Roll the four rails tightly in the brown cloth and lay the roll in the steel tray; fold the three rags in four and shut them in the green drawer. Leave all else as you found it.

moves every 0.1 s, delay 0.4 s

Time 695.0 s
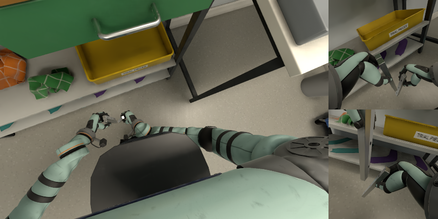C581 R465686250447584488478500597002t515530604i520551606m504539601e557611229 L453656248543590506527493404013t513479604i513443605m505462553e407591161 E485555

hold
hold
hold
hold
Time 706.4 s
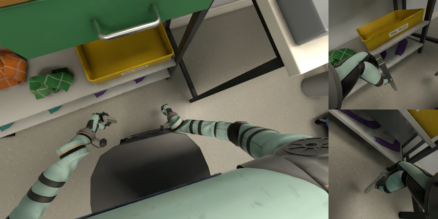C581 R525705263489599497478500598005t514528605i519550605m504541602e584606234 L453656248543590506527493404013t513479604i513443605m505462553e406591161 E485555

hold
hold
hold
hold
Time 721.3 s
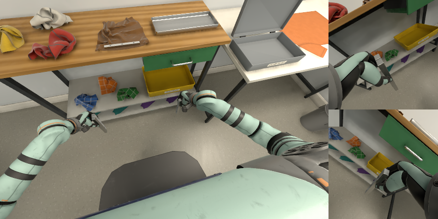C563 R527648330480598495475500597004t514529604i519550606m504541602e601603265 L422648303535594503525493404013t513479604i513443605m505462553e388601209 E485555

R497462512 L495461511
R497462512 L494461512
R497462512 L494461512
R497461513 L494460511
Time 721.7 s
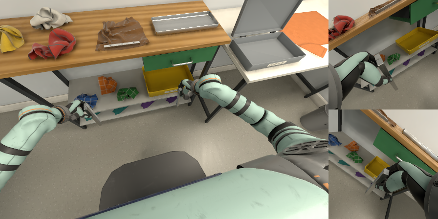C563 R525632336480598495475500597004t514529604i519550606m504541602e602598274 L420632308535594503525493403013t513479604i514443605m505462553e382595215 E485555

R497462512 L495461510
R499465507 L497465506
R500468502 L499469502
R500469501 L500470501
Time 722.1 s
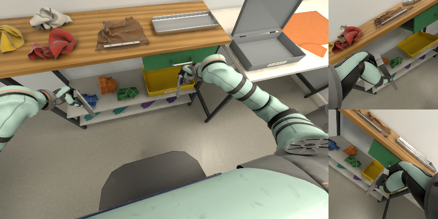C564 R524616342480598495475500597004t514529604i519550606m504541602e601592283 L417616313535594503525493403013t512479604i514443605m505462553e377587222 E485555

R500469501 L500471501e496487510
R500470501t504515495i497483493 L500471501e497487510
R500470501 L499471500e496485509
R500469500 L500470500e496483509
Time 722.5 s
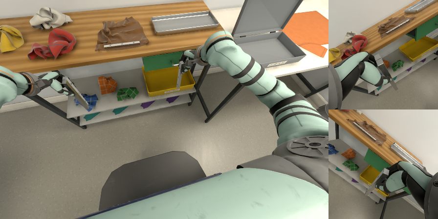C564 R523600345480598495475500597004t514529604i519550606m504541602e600582293 L416601317535594502525493403013t512479604i514443605m505462553e373576229 E485555

R500469500 L500471500t506466484e497483510
R500469501 L500470500e498483510
R500470501t500516494i503484493 L500471500
R501469501 L499471501i505533484
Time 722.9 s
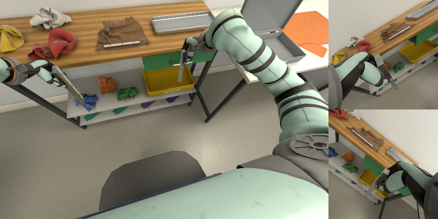C564 R523589346480598495475500597005t515528605i515550606m504541602e600576296 L416590317535594503525493403013t512479604i514443605m505462553e372572231 E485555

R501471500 L499473501t505466485
R500481499 L500482500
L501492499
R501498499
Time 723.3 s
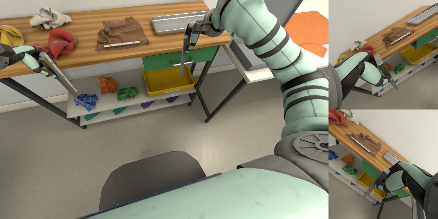C564 R522577347480598495475500597005t517528605i515550605m504541602e600567301 L416579318535594503525493403013t513478604i514443605m505462553e370564235 E485555

L500497498
hold
Lt503466485
Rt506515495
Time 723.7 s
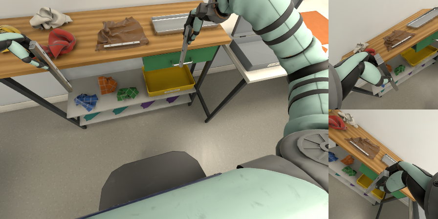C564 R522569347480598495475500597004t512528604i520549605m504541602e599561303 L415572319535594503525493403013t514478604i513443605m505462553e370559236 E485555

hold
hold
hold
hold
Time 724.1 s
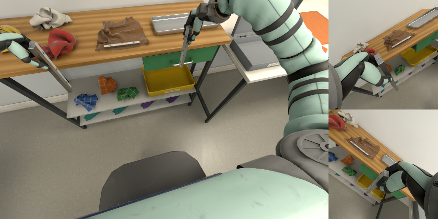C564 R522570347480598495475500597004t512529604i520549605m504541602e599561303 L415572319535594503525493403013t514478604i513443605m505462553e370559236 E485555

hold
hold
hold
hold
